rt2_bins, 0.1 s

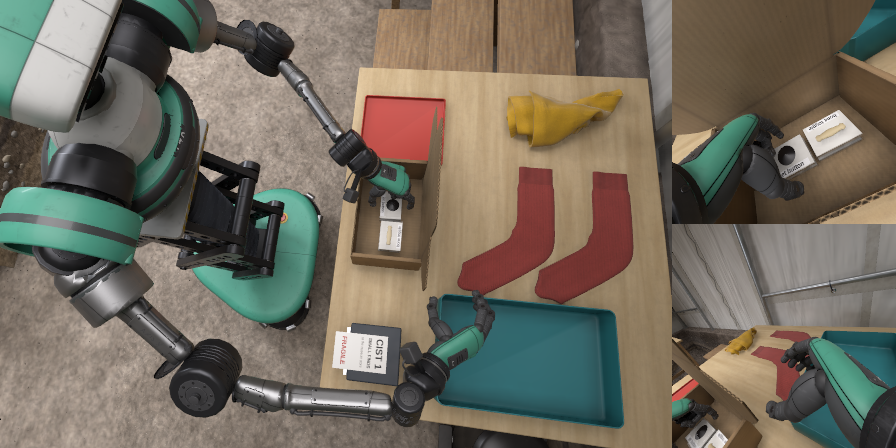R 639 -210 189, -8 81 -58, 97 19 13, 64, tips 15 8 124, 21 86 126, 4 86 125, -12 87 122, -27 89 109. L 504 32 33, -1 -17 -99, -100 1 1, 51, tips 15 -2 124, 15 -91 125, 6 -44 74, -10 -40 66, -22 -39 60. Base. Camera 501 -318 996, -13 28 -95, 99 12 -10

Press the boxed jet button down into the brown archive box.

0 128 135 127 128 128 128 86 128 128 128 128 128 128 128 128 128 128 128 128 128 128 128 128 128 124 128 128 128 120 128 128 128 128 128 128 128 128 128 128 128 128 128 128 128 128 128 128
